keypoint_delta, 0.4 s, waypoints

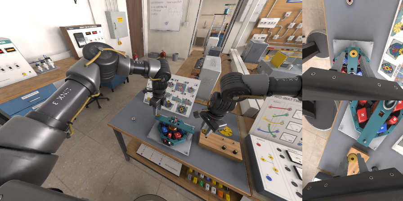R 289 474 309, 0 100 0, -26 0 97, 26. L 41 465 448, 0 100 0, 60 1 80, 44. Base. Camera 632, 0 65 76, 100 0 0

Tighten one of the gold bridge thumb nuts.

R459493534494500526505500475 L503509501495500506505501499 B500500500
